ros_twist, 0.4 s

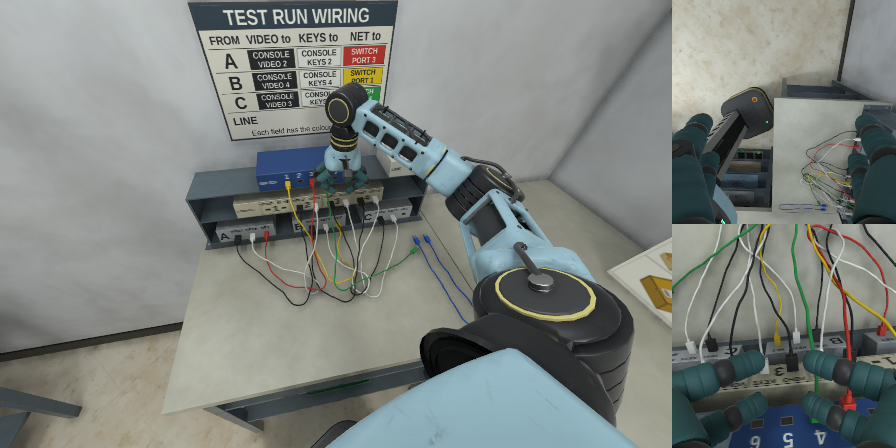R 518 -377 252, 8 0 -100, 52 85 4, 24, tips 19 -20 109, 19 20 109, -19 20 109, -19 -20 109. L 500 278 574, 0 0 -100, 91 -43 0, 112, tips 19 66 131, 19 -66 131, -19 -66 131, -19 66 131. Base. Head -38 45. Camera 118 -50 647, 56 -44 -71, -62 -79 0

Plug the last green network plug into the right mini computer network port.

right_twist: {linear: {x: -0.158, y: -0.182, z: -0.006}, angular: {x: 0.04, y: 0.11, z: -1.11}}
right_gripper: {position: 0.024}
right_thumb: {thumb_x: 0.000, thumb_y: 0.000, thumb_z: 0.000}
right_index: {index_x: 0.000, index_y: 0.000, index_z: 0.000}
right_middle: {middle_x: 0.000, middle_y: 0.000, middle_z: 0.000}
right_ring: {ring_x: 0.000, ring_y: 0.000, ring_z: 0.000}
left_twist: {linear: {x: 0.000, y: -0.002, z: 0.000}, angular: {x: 0.00, y: 0.00, z: 0.00}}
left_gripper: {position: 0.112}
left_thumb: {thumb_x: 0.000, thumb_y: 0.000, thumb_z: 0.000}
left_index: {index_x: 0.000, index_y: 0.000, index_z: 0.000}
left_middle: {middle_x: 0.000, middle_y: 0.000, middle_z: 0.000}
left_ring: {ring_x: 0.000, ring_y: 0.000, ring_z: 0.000}
cmd_vel: {linear: {x: 0.000, y: 0.000}, angular: {z: 0.000}}
head: {pan: 0.00, tilt: 0.00}
